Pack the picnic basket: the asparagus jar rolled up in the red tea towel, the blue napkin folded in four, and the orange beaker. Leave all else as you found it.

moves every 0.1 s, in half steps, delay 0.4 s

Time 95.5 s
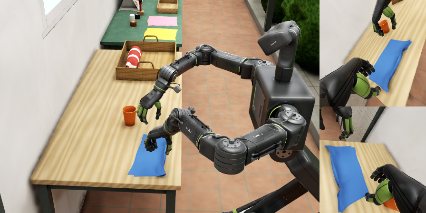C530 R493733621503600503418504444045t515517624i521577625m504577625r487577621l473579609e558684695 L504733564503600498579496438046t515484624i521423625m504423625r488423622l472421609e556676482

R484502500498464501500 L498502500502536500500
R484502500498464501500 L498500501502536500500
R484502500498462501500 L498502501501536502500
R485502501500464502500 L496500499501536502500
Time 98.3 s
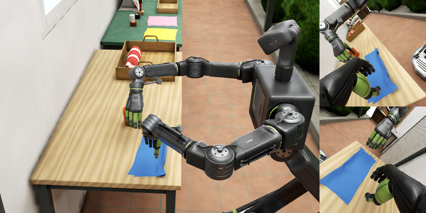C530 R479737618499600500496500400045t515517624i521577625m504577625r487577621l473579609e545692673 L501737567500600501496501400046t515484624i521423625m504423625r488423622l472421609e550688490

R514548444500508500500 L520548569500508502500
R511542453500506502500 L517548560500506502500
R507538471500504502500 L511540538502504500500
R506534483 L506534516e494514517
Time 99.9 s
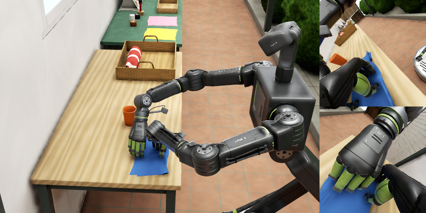C530 R484759595499600500486499401045t515516624i521576625m504576625r487577621l473579609e544704664 L506760593500600502486502401031t515473623i521429625m504427625r488430622l472427609e543701509

Rt499505500i500495500m500496500r500495500l500495500 Lt502485493i500513496m500507499r499505500l500505500
Rt500506500i500496500m500496500r500495500l500495500 Lt502486494i500514496m500507499r500505500l500505500
Ri500495500m500496500r500495500l500495500 Lt502485493i499514495l500504500
Rt499502499i500495500m500496500r500495500l500495500 Lt502484492i499516494m501508498r500504499l500504500
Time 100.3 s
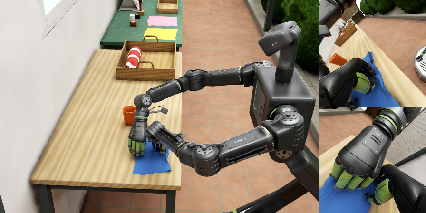C530 R484759596499600500486500401038t516517625i521570625m504571625r487571621l473573609e544704664 L507761593500600502486502401001t517454617i520439623m504436622r488434622l472432609e543701509

Ri500495500m500496500r500495500l500495500 Lt502483492m501509498r500504499l500503500
Ri500495500m500496501r500495500l500495500 Li500517494
Rt500501500i500495500m500496500r500495500l500495500 Lt502482491m500509497r500503500l500502500
Ri500495500m500496500r500495500l500495500 Li499518493m500510497l500502500
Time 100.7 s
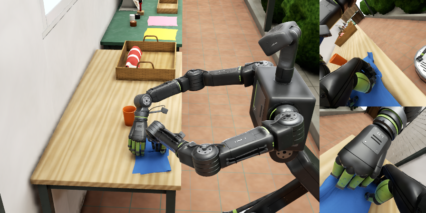C530 R484759596499600500486500401032t516518625i521565625m504566625r487565621l473567609e544704664 L506760593500600502486502401000t517453618i521440624m504438623r488439622l472438609e543701509

Ri500495500m500496500r500495500l500495500 Lt502481490i498518493r500503500l500502500
R504514507502500499500i500495500m500496500r500495500l500495500 Lm501510497l500502500
Ri500495500m500496500r500495500l500495500 Lt502480489i498519492m501511496
Ri500499500m500496500r500495500l500495500 Lt502479489r500502500l500502500
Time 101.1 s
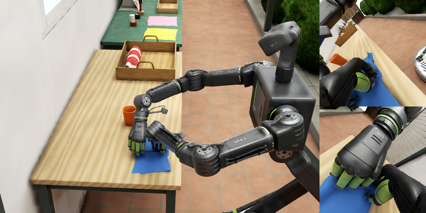C530 R484759595499600499486499401027t515518624i521560625m504561625r487558622l473560609e544704664 L506760593500600502486503401000t518452619i522441624m504439624r487442622l472441609e543701509

Rm500496500r500495500l500495500 L503508497
R503512505i500502500m500496500r500496500l500495500 L501508496i500520492
Rm500496500l500497500 L501508496m500511496r500502499
Rm500496500
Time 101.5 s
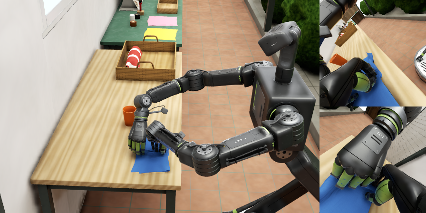C530 R484759595499600499486499401021t515518624i521554626m504556625r487552622l473554609e544704664 L506760593500600502486503401000t517453619i521441625m504440625r487444622l472443609e543701509

Rm500496500 Lt502478488i497520492m501512495l500501500
Rm500496500 Lr500502500
Rt500509500i500499500m500501500l500501500 Lm501512495
Rt502523496i499492497m500498498 Lt503477487i496520491m500513495r501502500l500501500
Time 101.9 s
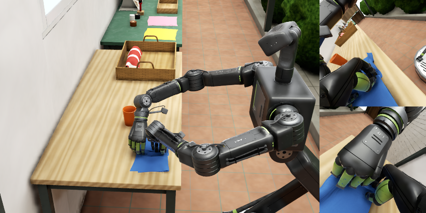C530 R484759595499600499486499401018t515519624i521554625m504551625r487547622l473549609e544704664 L506760593500600502486502401000t517452620i523442625m504440625r487445622l472444609e543701509

Rt503537489i499485494m500494497l499500500
Rt504539484i499481491m501490495l500499500 Lr500502500
Lt503476487i493516493m501513495l500501500
R503508503i498483492m500490495
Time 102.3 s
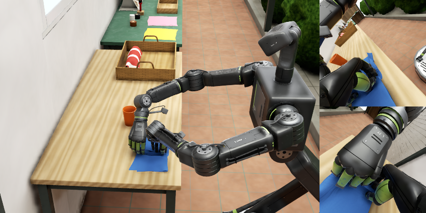C530 R484759595499600500486500401009t515525624i521552624m504549624r487547622l473550609e544704664 L507760593500600502486502401000t516452620i525444625m504440626r487446622l472445609e543701509

R503508503t503532485i499482492m499490496 Lt504476486i494517492r500502499
Rt503532485m498489496 Lt505476486i497519491m502513494l501501500
Rt503533484i498482491 Lr501502499
Rt503535484i497481491
